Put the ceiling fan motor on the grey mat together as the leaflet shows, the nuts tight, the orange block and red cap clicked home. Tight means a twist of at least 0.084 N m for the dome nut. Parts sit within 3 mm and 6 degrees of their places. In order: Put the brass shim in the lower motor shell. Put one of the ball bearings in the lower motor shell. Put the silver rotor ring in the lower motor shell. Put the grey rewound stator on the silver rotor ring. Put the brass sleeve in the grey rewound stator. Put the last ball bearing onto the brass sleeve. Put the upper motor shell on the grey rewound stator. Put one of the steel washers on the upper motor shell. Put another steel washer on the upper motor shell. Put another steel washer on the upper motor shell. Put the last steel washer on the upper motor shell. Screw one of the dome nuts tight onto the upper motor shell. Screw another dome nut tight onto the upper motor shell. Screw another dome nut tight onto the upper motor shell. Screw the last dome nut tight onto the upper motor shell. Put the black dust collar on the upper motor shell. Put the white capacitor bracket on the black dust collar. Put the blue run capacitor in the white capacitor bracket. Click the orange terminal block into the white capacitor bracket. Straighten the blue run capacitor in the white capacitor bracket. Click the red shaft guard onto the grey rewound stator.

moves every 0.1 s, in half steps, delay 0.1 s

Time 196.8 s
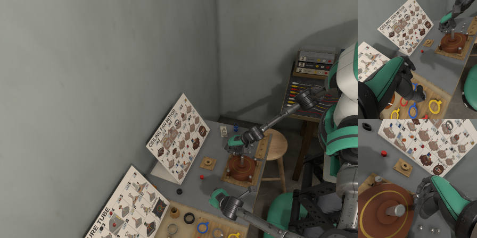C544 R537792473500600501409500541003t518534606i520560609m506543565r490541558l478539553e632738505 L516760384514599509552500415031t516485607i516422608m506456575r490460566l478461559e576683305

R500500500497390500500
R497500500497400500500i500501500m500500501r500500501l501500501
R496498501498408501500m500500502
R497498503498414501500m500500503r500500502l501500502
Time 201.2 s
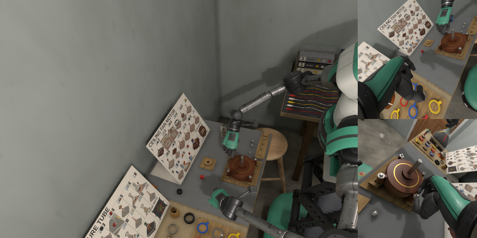C544 R536792473500600500461500408005t517532606i518562608m506544574r490540564l478539559e619719518 L515761384515599509552500415031t516485607i516422608m506456575r490460566l478461559e576683305

Rt501501500i500499500
Rt500505500i500495500
R500500500502504499500
Rt500499500i500495500
R500500500500506500500t500500499i500498499
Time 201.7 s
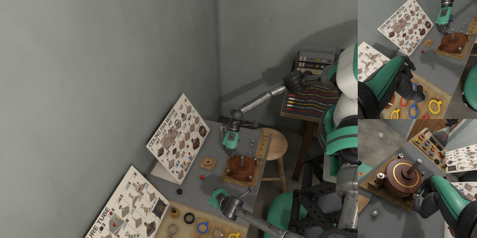C544 R536792473500600500459500409002t517534607i518559608m506544574r490540566l478539559e619719518 L515760384514599509552500415031t516485607i516422608m506456575r490460566l478461559e576683305

R501502502500510500500t501510494i502490494m500500498r500500498l501500499
R501502502500514500500t503520488i504483488m500500497r500500497l501500497
R501500502500522500500t504523485i505479484m500500497
R501500502500528500500m500500497r500500497l501500497
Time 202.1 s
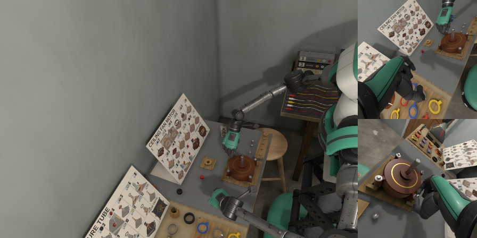C544 R536792473500600500452500413002t517534606i518558608m507544571r490540564l479539557e620719519 L515761384515599509552500415031t516485607i516422608m506456575r490460566l478461559e576683305

R501500502500532500500t504524485i505478484m500500497r500500497e514490517
R501500502500534500500m500500497l500500498
R501500502500526500500i505478483m500500497r500500497l500500498
R501502502500518500500
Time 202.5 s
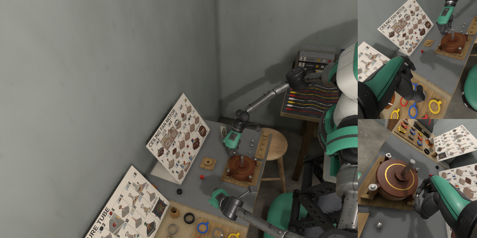C544 R536792473500600500433500426002t516534606i519558609m507544568r490540561l479539555e624718523 L515760384514599509552500415031t516485607i516422608m506456575r490460566l478461559e576683305

R501502502500514500500i505477482m500500497r500501497l500501498
R501502502500512500500
R498502501502510499500
R501502502502510499500m500501498r499501499l500501499
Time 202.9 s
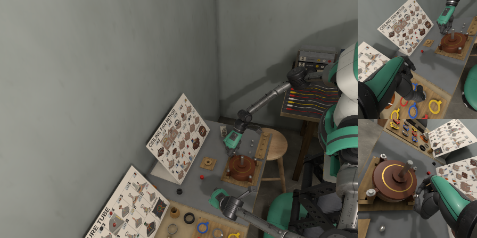C544 R536792473500600500426500433002t515534606i519559609m507544564r491541557l479540552e625717524 L515760384514599509552500415031t516485607i516422608m506456575r490460566l478461559e576683305

R501502502500512500500
R500502500500512500500
R500502500500512500500t506524484r500501499l500501499
R502502499500512500500
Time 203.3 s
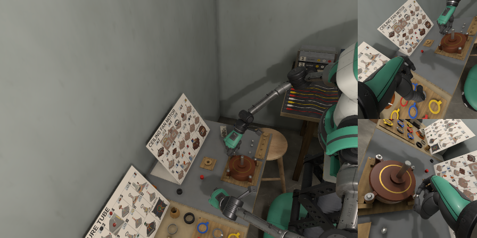C544 R536792473500600500421500439002t515534607i519558609m507545563r490542557l478541551e626718524 L515760384514599509552500415031t516485607i516422608m506456575r490460566l478461559e576683305

R502502499500510500500
R502502499500510500500
R503502500500518500500
R503502500502526499500
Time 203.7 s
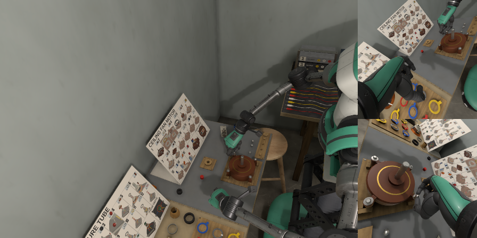C544 R536792473500600500416500446002t515534607i519558609m507545563r490542556l478542551e627718524 L515760384515599509552500415031t516485607i516422608m506456575r490460566l478461559e576683305

R502502499502524499500
R502502499500518500500
R502502499500514500500e503502500
R502502499500512500500
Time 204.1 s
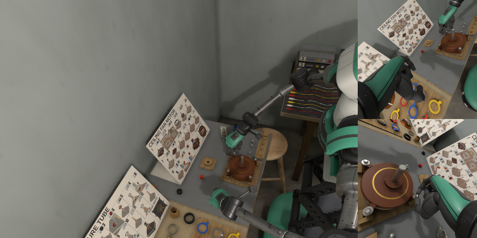C544 R536792473500600500408500460002t514535607i519558608m507545563r490542556l478542551e629720524 L515760384515599509552500415031t516485607i516422608m506456575r490460566l478461559e576683305

R502502499500510500500
R502502499500510500500t509524483i505478483r500501500
R503502497502516499500
R503502497502526499500
